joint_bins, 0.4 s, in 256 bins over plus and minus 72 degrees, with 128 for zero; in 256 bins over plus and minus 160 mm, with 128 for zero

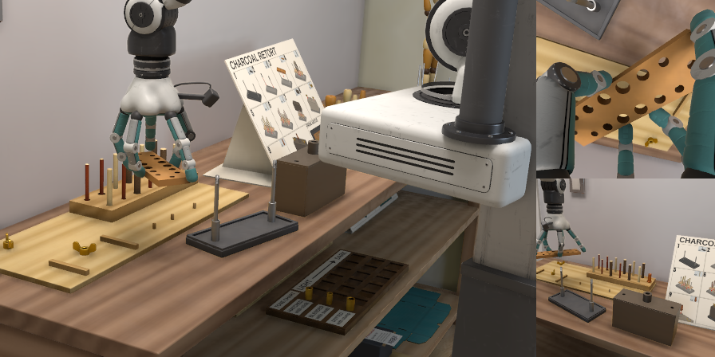R joints -22 33 110 -1 39 -44, 520 186 159, -2 -2 -100, 38 92 -3, 57, tips 0 -37 147, 94 -30 143, 21 30 146, -21 30 147, -100 -32 140. Torso joints 745. Base. Camera -531 1188 580, 60 -75 -29, -77 -64 6

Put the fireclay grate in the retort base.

142 111 149 128 123 179 67 128 127 128 128 128 128 128 128 128 128 128 128 134 130 131 128 128 128 128
